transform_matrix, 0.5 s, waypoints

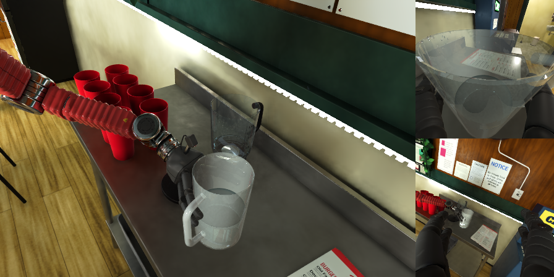R 455 -108 517, 13 99 -7, 92 -10 37, 126, tips 18 -74 147, 18 74 147, -18 74 147, -18 -74 147. L 431 503 121, 93 -13 -33, -13 -99 2, 126, tips 19 81 143, 18 -81 142, -18 -81 143, -18 80 143. Camera 630 83 638, -39 69 -60, 86 51 3
right matrix: -0.361 0.923 0.132 0.455 0.113 -0.097 0.989 -0.108 0.925 0.372 -0.070 0.517; gripper: 0.126; thumb: 0.018 -0.074 0.147; index: 0.018 0.074 0.147; middle: -0.018 0.074 0.147; ring: -0.018 -0.074 0.147
left matrix: 0.333 -0.133 0.933 0.431 -0.023 -0.991 -0.132 0.503 0.943 0.022 -0.333 0.121; gripper: 0.126; thumb: 0.019 0.081 0.143; index: 0.018 -0.081 0.142; middle: -0.018 -0.081 0.143; ring: -0.018 0.080 0.143

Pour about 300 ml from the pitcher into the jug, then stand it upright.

right matrix: -0.362 0.923 0.132 0.455 0.114 -0.096 0.989 -0.108 0.925 0.373 -0.070 0.517
left matrix: 0.333 -0.133 0.933 0.385 -0.024 -0.991 -0.133 0.510 0.942 0.022 -0.333 0.141; thumb: 0.019 0.086 0.139; index: 0.018 -0.085 0.139; middle: -0.018 -0.086 0.139; ring: -0.018 0.086 0.139
